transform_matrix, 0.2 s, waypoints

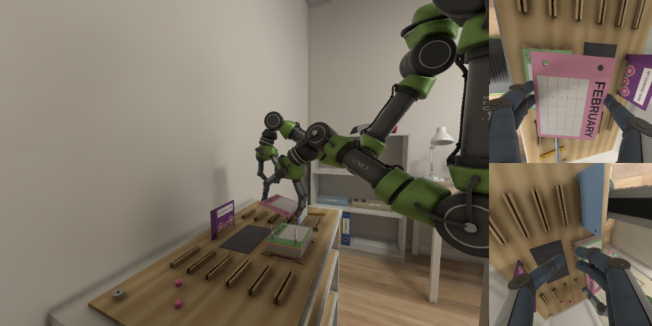R 565 -81 185, -32 22 -92, -94 6 34, 15, tips 0 -17 145, 12 16 147, -12 15 146. L 473 80 147, 24 2 -97, 97 -5 24, 100, tips 0 58 146, 12 -59 147, -12 -59 148. Base. Camera 242 731 357, 48 -87 -11, -88 -48 -3
right matrix: -0.128 -0.938 -0.321 0.565 -0.973 0.056 0.224 -0.081 -0.192 0.341 -0.920 0.185; gripper: 0.015; thumb: 0.000 -0.017 0.145; index: 0.012 0.016 0.147; middle: -0.012 0.015 0.146
left matrix: 0.045 0.971 0.236 0.473 0.999 -0.051 0.017 0.080 0.029 0.235 -0.972 0.147; gripper: 0.100; thumb: 0.000 0.058 0.146; index: 0.012 -0.059 0.147; middle: -0.012 -0.059 0.148
base: 0.000 0.000 0.000

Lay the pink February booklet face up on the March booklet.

right matrix: -0.060 -0.977 -0.205 0.528 -0.996 0.045 0.077 -0.080 -0.066 0.208 -0.976 0.181; index: 0.012 0.016 0.146
left matrix: 0.013 0.998 0.055 0.451 1.000 -0.013 0.002 0.087 0.003 0.055 -0.998 0.121; gripper: 0.085; thumb: 0.000 0.042 0.147; index: 0.012 -0.045 0.149; middle: -0.012 -0.045 0.149
